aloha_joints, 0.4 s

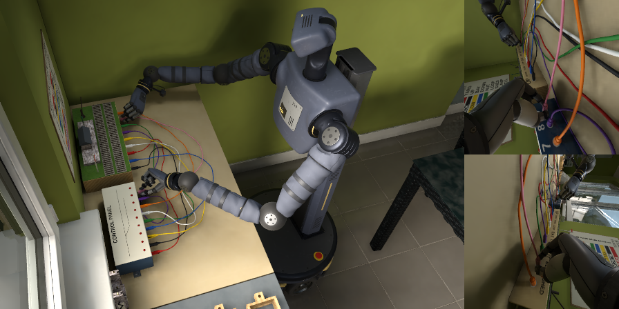R joints 23 42 1 63 98 -62 -137, 634 -451 46, 82 -2 -57, 7 100 6, 4, tips 13 34 124, 17 60 126, 7 45 63, -10 43 56, -22 41 51. L joints 43 13 -55 78 39 -35 -66, 662 -51 47, 82 -5 -58, 7 100 2, 4, tips 14 -33 125, 16 -60 127, 7 -45 63, -10 -43 56, -22 -42 51. Torso joints 683. Base. Camera 799 962 1413, -29 -59 -76, -92 38 5
[0.752, 0.220, -0.952, 1.364, 0.680, -0.606, -1.147, 0.04, 0.014, -0.033, 0.125, 0.016, -0.060, 0.127, 0.007, -0.045, 0.063, -0.010, -0.043, 0.056, -0.022, -0.042, 0.051, 0.399, 0.730, 0.011, 1.108, 1.708, -1.086, -2.388, 0.04, 0.013, 0.034, 0.124, 0.017, 0.060, 0.126, 0.007, 0.045, 0.063, -0.010, 0.043, 0.056, -0.022, 0.041, 0.051, 0.683, 0.000, 0.000, 0.000]

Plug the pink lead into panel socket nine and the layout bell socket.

[0.746, 0.219, -0.953, 1.362, 0.675, -0.600, -1.147, 0.00, 0.015, -0.041, 0.124, 0.017, -0.053, 0.125, 0.007, -0.044, 0.074, -0.010, -0.040, 0.066, -0.021, -0.039, 0.060, 0.397, 0.729, 0.013, 1.104, 1.709, -1.087, -2.394, 0.00, 0.015, 0.038, 0.125, 0.015, 0.059, 0.125, 0.006, 0.044, 0.074, -0.010, 0.040, 0.066, -0.022, 0.039, 0.059, 0.683, 0.000, 0.000, -0.001]
